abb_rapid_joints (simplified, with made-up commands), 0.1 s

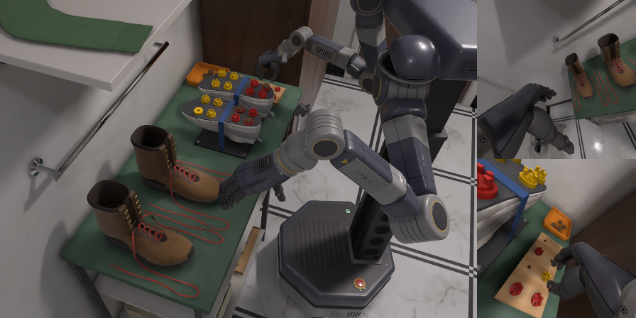R joints 8 -15 29 105 16 -56 -16, 344 -390 67, 0 0 -100, 92 -39 0, 30, tips 15 25 124, 23 69 126, 6 69 125, -10 41 66, -21 39 59. L joints 89 70 -51 105 74 -95 3, 403 441 410, 0 0 -100, -100 0 0, 96, tips 15 12 123, 21 -106 124, 4 -106 125, -13 -107 122, -28 -104 102. Torso joints 708. Base. Camera 427 972 1144, 1 -65 -76, -100 -3 1
T_ROB_R: MoveAbsJ [8.4,-14.6,28.5,105.2,16.1,-56.4,-15.8], v10, fine, tool0;
T_ROB_R: g_MoveTo 29.5;
T_ROB_R: Set_thumb [14.9,24.6,124.4];
T_ROB_R: Set_index [23.4,69.1,125.7];
T_ROB_R: Set_middle [6.4,69.1,125.2];
T_ROB_R: Set_ring [-9.6,40.5,66.2];
T_ROB_R: Set_little [-21.0,39.0,59.4];
T_ROB_L: MoveAbsJ [89.2,70.4,-50.8,105.0,74.5,-94.5,2.7], v10, fine, tool0;
T_ROB_L: g_MoveTo 96.0;
T_ROB_L: Set_thumb [15.1,12.0,123.1];
T_ROB_L: Set_index [21.1,-105.7,124.2];
T_ROB_L: Set_middle [4.0,-106.2,125.3];
T_ROB_L: Set_ring [-12.5,-106.9,121.5];
T_ROB_L: Set_little [-28.1,-104.4,102.2];
Set_torso [708.2];
Set_base [0.0,0.0,0.0];

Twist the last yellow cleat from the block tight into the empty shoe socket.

T_ROB_R: MoveAbsJ [8.4,-14.6,28.5,105.1,16.1,-56.4,-15.7], v10, fine, tool0;
T_ROB_R: g_MoveTo 29.7;
T_ROB_R: Set_thumb [15.0,24.6,124.4];
T_ROB_R: Set_index [23.4,69.2,125.7];
T_ROB_R: Set_middle [6.4,68.9,125.2];
T_ROB_R: Set_ring [-9.6,40.5,65.9];
T_ROB_R: Set_little [-21.1,38.9,59.1];
T_ROB_L: MoveAbsJ [89.3,70.4,-50.7,105.1,74.6,-94.5,2.7], v10, fine, tool0;
Set_base [0.1,0.1,0.0];
